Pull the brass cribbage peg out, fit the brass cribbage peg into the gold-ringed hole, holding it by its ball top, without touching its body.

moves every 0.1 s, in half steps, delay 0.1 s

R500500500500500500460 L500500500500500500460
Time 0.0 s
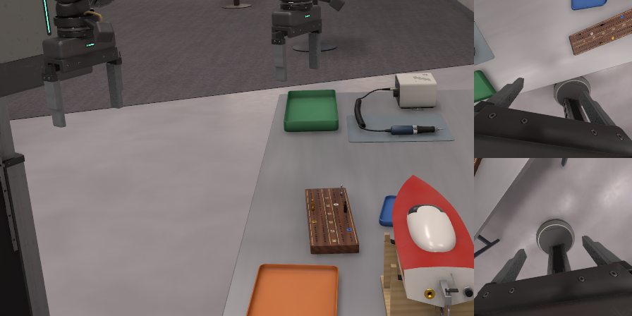C519 R435576517500600500439500421110e399465484 L526581592500600500439500421110e507494648

R513504500503504497460 L499502492498506501460
R532508500506508494460 L500508481497518499460
R558516497509514490460 L502514463496528499460
R580522494513516487460 L502520451494536500460
R597528495514518485460 L503524440491538499460
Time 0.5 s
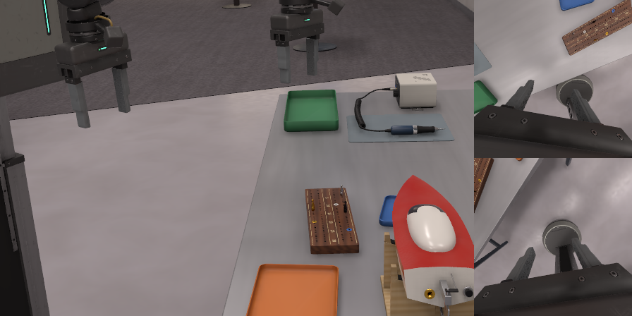C519 R443578517505600505433507426066e400469482 L526583587500600498428498430070e508495645

R608530495516520484460 L504528435491540499460e515522457
R613532496516520484460 L504530435493540498469e517528456
R614534495514518485470 L502532436493540498500
R613536496513518483500 L502532436491540499500
R612536494513520483500 L502532436491540499500
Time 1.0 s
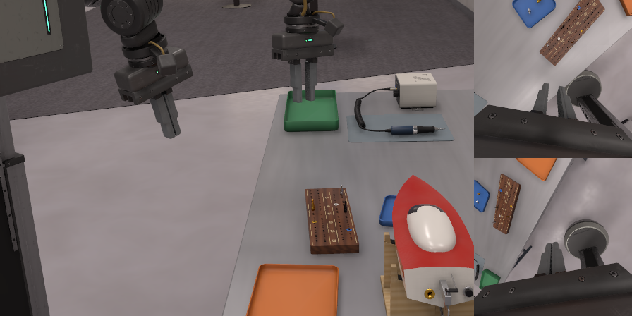C519 R471586516519597516424524439000e410483478 L527590571499600491408496460018e511500634

R612538494515520482500 L500534437491538499500
R610538494516518484500 L500536439493538498500
R611542496516518484500 L501540441493540498500
R610542495513520483500 L502542442491540499500
R608546495513520483500 L500546445491540499500
